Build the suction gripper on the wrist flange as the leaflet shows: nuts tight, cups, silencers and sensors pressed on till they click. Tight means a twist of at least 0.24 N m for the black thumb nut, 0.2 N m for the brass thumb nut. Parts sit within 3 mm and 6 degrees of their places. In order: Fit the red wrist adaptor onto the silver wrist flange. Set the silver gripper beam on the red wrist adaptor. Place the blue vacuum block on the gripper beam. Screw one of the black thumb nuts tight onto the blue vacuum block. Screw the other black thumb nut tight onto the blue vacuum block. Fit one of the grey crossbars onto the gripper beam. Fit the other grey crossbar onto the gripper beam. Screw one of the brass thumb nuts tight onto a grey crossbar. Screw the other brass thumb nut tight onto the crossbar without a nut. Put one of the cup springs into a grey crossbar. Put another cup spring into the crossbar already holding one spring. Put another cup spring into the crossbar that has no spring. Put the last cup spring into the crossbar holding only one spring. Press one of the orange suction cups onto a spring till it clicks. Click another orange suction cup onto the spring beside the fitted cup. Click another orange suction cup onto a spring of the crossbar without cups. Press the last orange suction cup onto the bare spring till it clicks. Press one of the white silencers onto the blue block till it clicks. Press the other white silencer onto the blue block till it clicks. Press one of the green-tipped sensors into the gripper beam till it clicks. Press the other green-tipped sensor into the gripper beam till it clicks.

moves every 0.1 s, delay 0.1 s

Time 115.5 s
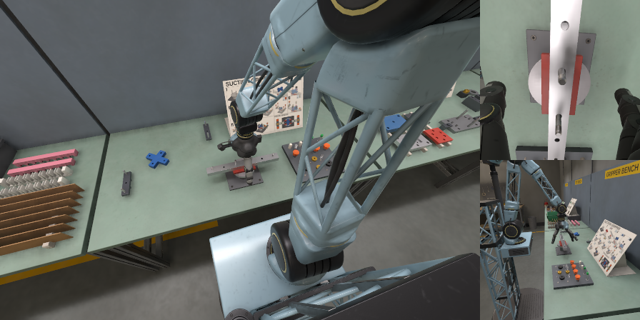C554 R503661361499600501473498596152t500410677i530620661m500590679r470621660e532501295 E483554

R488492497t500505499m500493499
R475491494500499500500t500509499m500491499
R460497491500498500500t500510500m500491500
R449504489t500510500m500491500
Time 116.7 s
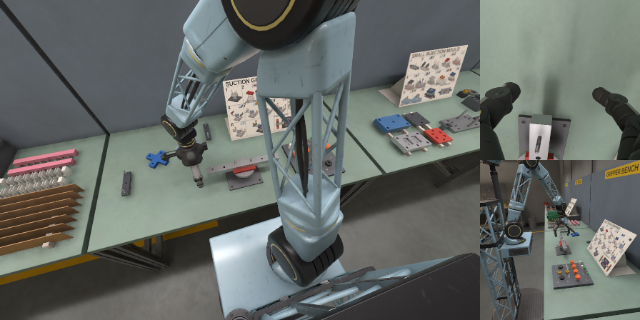C554 R450665354500600500466500594099t500433676i530624657m500555678r470624657e513507308 E483554

R447508517500497500500t500509500m500488500
R449508522t500509500m500495500
R451508526500498501500t500509500m500495500
R453508530501498501500t500509500
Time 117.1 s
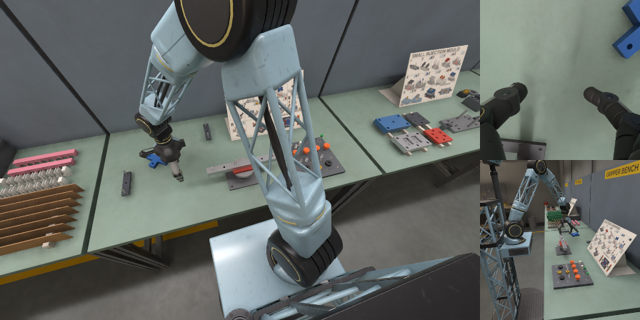C554 R428668361500600500463501593078t500443676i530624657m500544678r470624657e499515318 E483554

R455507532501497501500t500509500
R456507533t500501500
R456507534500498501500t500505500i500498502m500490499r500499501
R459507531500498501500t500501500i500501500m500499500r500500499
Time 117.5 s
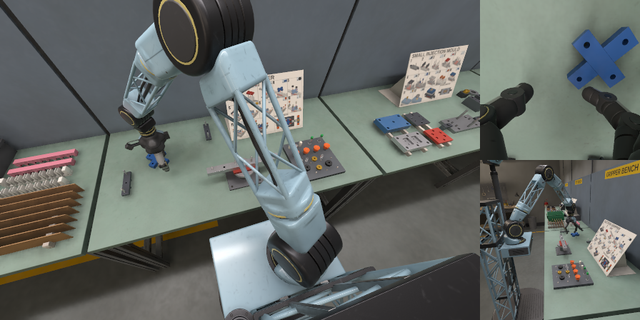C554 R409671374500600499460501592068t500450676i530625657m500541678r470624657e487526329 E483554

R467506525501498501500t500505500m500502500
R478503517t500504500r500501499
R490501508t500504500
hold
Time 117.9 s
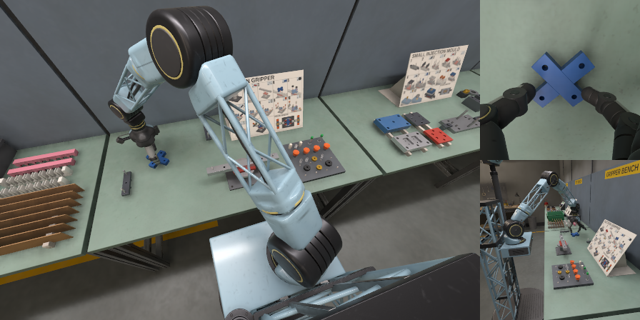C554 R396673383500600499458501591063t500454676i530624657m500541678r470625656e478536336 E483554

hold
hold
R500500501500500500500
R500501500
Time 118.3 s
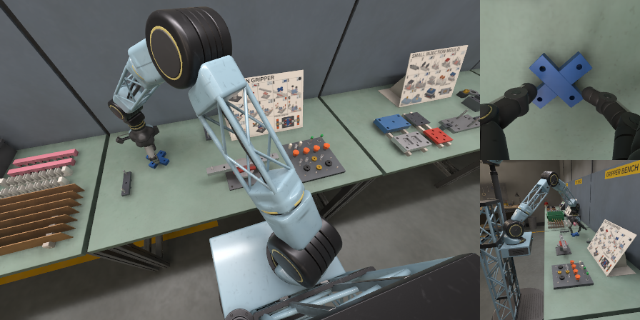C554 R396673384500600500458500591062t500456676i530624658m500541678r470625657e478536336 E483554

R501509499
R501517498
R500519499
R500514499
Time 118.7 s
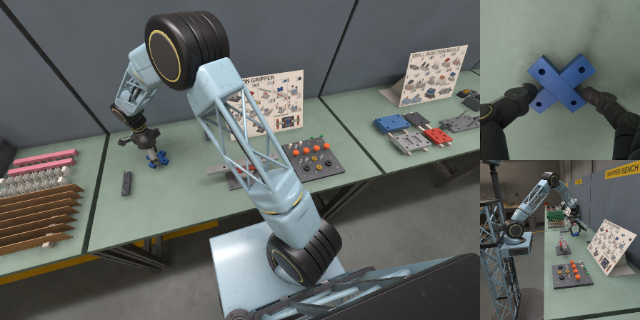C554 R396678383500600500458500591062t500456676i530624658m500541678r470625657e476538337 E483554

R500507499
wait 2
Rt500502500i500501499m500499500
Rt500505500m500495500
Rt500505500
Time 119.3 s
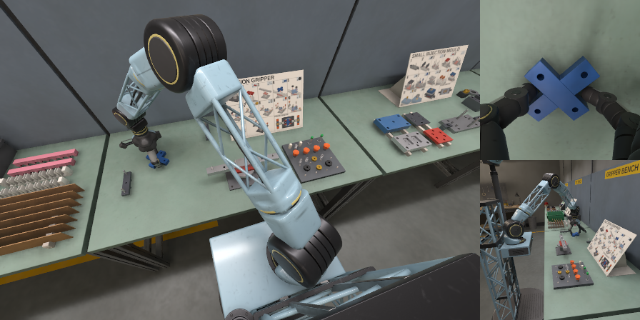C554 R396681383500600500458500591062t500456676i530624658m500541678r470625657e475540338 E483554

Rt500505500m500495500
Rt500505500m500495500
Rt500501500m500495500
Rm500495500
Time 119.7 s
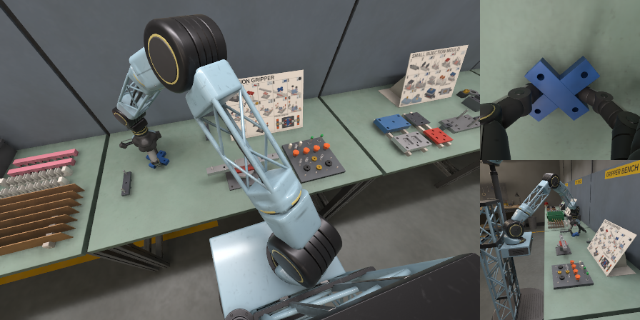C554 R396681383500600500458500591051t500461676i530623658m500536678r470625657e475540338 E483554

Rt500505499i500501499m500494499r500499501
Rt500515496i500498502m500481494r500494505
R501500500t500525493i500494505m500468488r500493506
R501498500t500526492i500491507m500464486r500492506
R502488500t500526492i500491507m500463486r500492506e507495500
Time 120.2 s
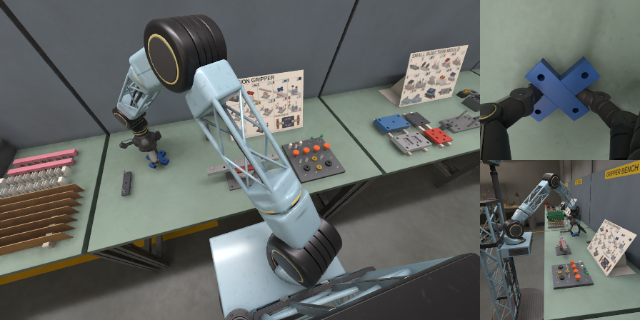C554 R396681383500600500458500591045t500464675i530618663m500532677r470619661e475540338 E483554

R503475500i500494504r500492506
R511468498500501500500i500498502r500492505
R519469495500503500500r500492505
R533474493500508500500i500501499r500492505
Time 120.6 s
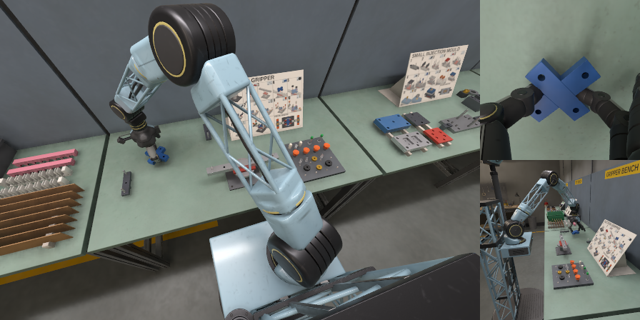C554 R399672382500600500459500591044t500465675i530608670m500532677r470609669e479535336 E483554

R546479491500513500500i500499500r500492505
R553482490500515500500i500496502r500492505
R554483489499515499500i500495503r500493503
R554483489499514499500i500494503r500496502
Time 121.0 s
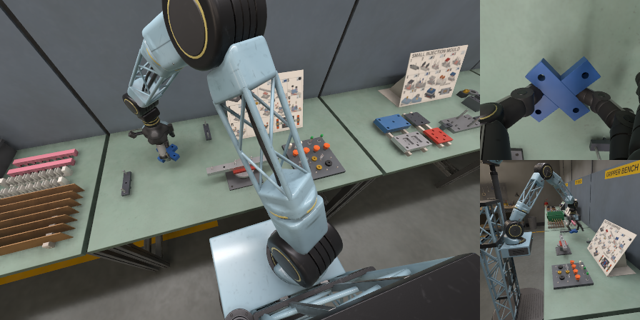C554 R418663379499600501476499597044t500465675i530606671m500532677r470600674e491523328 E483554

R554483489499514499500
R555483489500514499500i500496502r500497501
R554483489500513500500i500496502r500497501
R554483489499513500500
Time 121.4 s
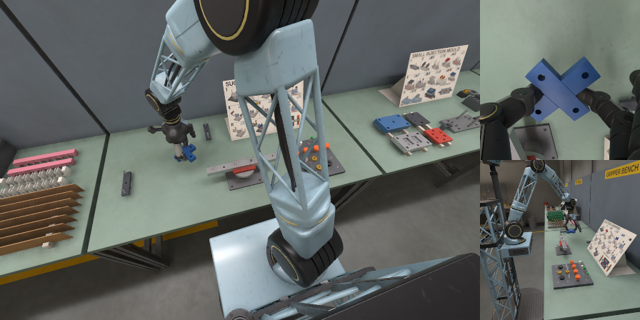C554 R440657374499600501496499600044t500465675i530600674m500532677r470595676e504512317 E483554

R554483489499514499500
R554483490499514499500i500497501
R554483489499513499500
R555483489499513499500
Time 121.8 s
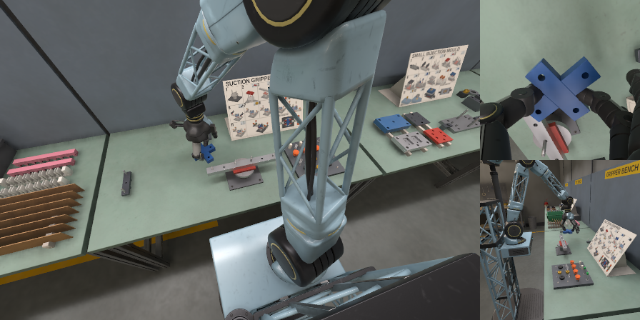C554 R463650370499600500516500599044t500465675i530596676m500532677r470594676e518505304 E483554

R554484489500514499500
R553483489500514499500
R553483490499514499500
R550486491499513499500
